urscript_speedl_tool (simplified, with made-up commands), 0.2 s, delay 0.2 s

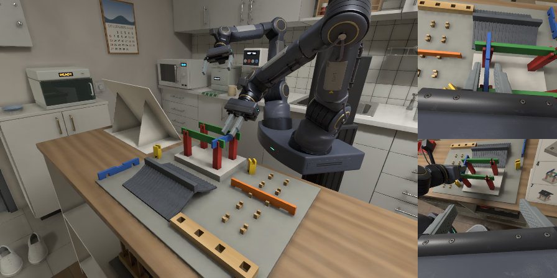R 34 68 975, -17 65 -74, -91 19 38, 110. L 69 243 649, -50 66 -57, -75 0 66, 23. Base. Camera 1269, 0 38 92, 100 -1 0

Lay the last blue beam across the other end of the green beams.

right: speedl(in_tool([-0.001, -0.003, -0.003, 0.00, 0.00, 0.00]), a=5)
right: rq_move(0)
left: speedl(in_tool([0.102, 0.005, -0.018, 0.04, -0.05, -0.01]), a=5)
left: rq_move(181)
set_base([0.000, 0.000, 0.00])
